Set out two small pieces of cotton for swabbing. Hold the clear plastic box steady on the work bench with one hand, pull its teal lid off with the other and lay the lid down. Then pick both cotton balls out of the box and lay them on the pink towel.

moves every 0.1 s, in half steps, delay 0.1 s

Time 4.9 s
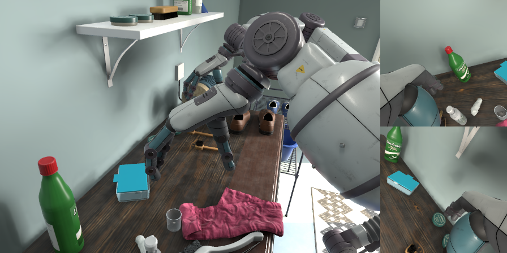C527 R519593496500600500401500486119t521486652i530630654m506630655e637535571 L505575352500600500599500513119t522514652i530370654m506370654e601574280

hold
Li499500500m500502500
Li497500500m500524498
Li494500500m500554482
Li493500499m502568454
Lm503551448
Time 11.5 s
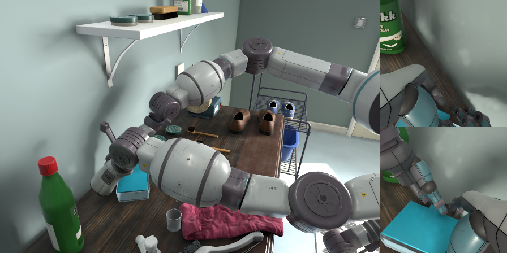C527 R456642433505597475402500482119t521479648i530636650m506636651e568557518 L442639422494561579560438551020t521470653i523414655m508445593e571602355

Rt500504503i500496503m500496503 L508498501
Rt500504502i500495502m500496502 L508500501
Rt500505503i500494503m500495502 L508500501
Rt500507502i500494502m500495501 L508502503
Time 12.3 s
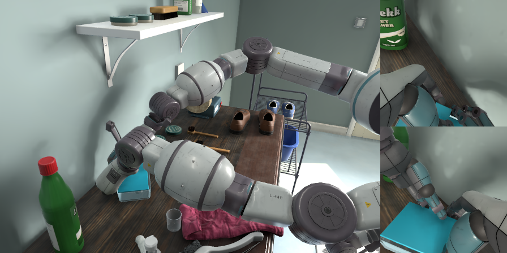C527 R456642433505597475402500482113t521492653i530626655m506624654e568557518 L445639423494561579560438551020t521470653i523414655m508445593e572605350

Rt500504500i500495500m500495500 L506500501
Rt500499500i500495500m500495500 L504500501
Ri500495500m500495500 L502500502
Ri500495500m500495500
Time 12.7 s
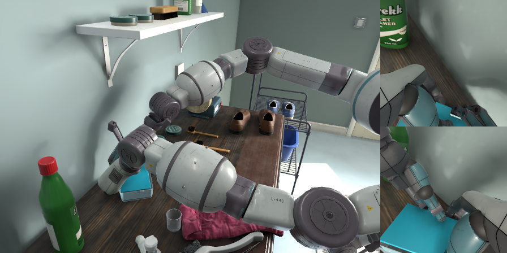C527 R456642433505597475402500482105t521492653i529618655m506618654e568557518 L446639423494561579560438551020t521470653i523414655m508445593e572606349

Ri500495500m500495500
Ri500495500m500495500
Ri500495500m500501500 L502500500500498500500
Rt500502500i501500500m499500500 L506500501500496500500
Rt500518503i500491501m500495500 L508500501500494500500
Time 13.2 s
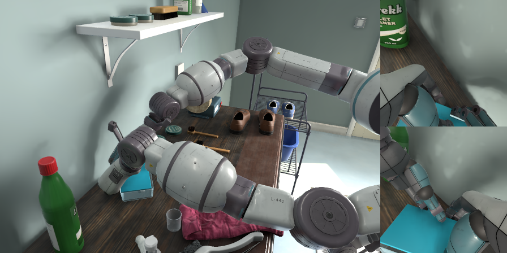C527 R456642433505597475402500482103t521491653i529613654m506615654e568557518 L447639423494561579559438552020t521470653i523414655m508445593e572607348

Rt501534503i500481500m500489499 L508500501500494500500
Rt503544502i499474499m501485499 L508502503500494500500
L508502503500494500500
Rt505542501i499474499m500485499
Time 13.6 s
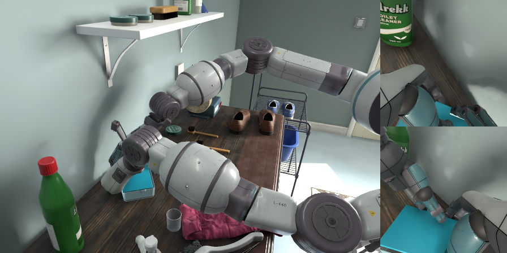C527 R457642433505597475402500481098t518495653i530612655m506614654e568557518 L448638423490561579557439554020t521470653i523414655m508445593e573608346

Rt507542501 Lm500501500
L502504502502498500500
hold
hold
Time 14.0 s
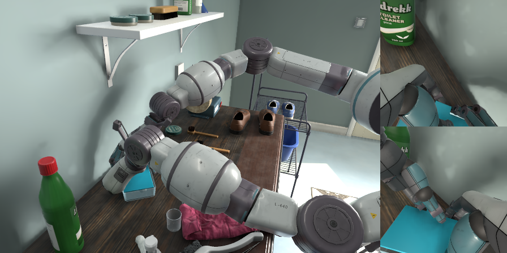C527 R457642433505597475402500481097t519495653i531612655m506614654e569557518 L448638423489560579557439555020t521470653i523414655m508445593e573609345

Lt500499500
Rt508541501 L503504504t500496500i500503500
L505502503t500495500i500504500
L505500503t500495500
R496500499 L505498503t500496500i501505500
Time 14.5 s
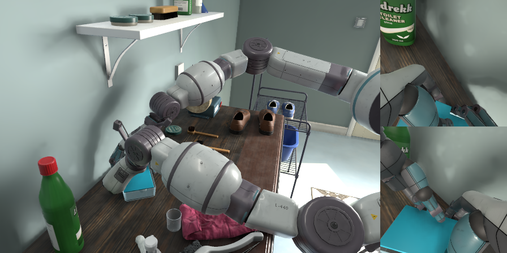C527 R457642433505597475402500481097t520495653i531611655m506614654e569558518 L449638423489560579557439555014t522466653i523416655m508446593e573609345

R496502499 Lt500496500i500499500
Rt508542501i498474499 L503498504t500496500i500500499
R496504499 L503494504t500496500i500500499
L503486504t500496500
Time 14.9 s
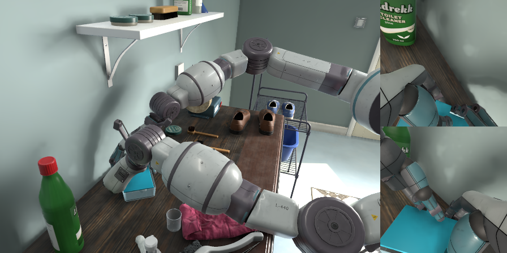C527 R457643433505597474402500480097t521495653i530611655m506614654e569558518 L449637423489560579557439555011t522461653i523414655m508446593e573609345

R498506498 L503482504t500496500i500501500
R498506500 L505478503t500496500i500501500
L505476503t499496500
L502480502t500496500
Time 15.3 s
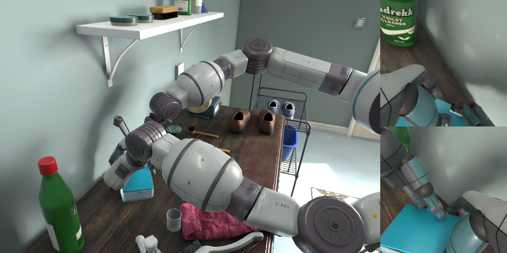C527 R457643433504597474402499481097t524496654i530612655m506614654e568558518 L450633423489560579557438555007t522457653i523411655m508446593e573608345

L500492500t500496500
Lt500496500
Rt502541501 Lt500496500
Lt500496500
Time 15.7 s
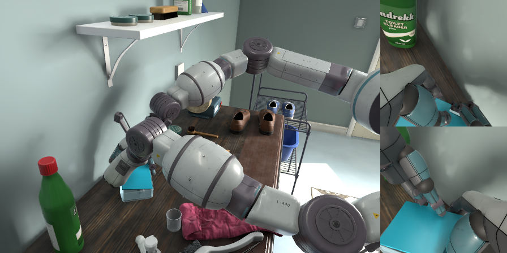C527 R456643433504597474402499481097t525496654i530612655m506614654e568557518 L450632423489560579557438555003t522452653i523411655m508446593e573607345

Lt499500500i500502500
Rt501541501 L502498498t500498499i500506499m500500499e499492490
L504488489t500495497i501510498m500500496e499490482
L507478481t501491496i501513497
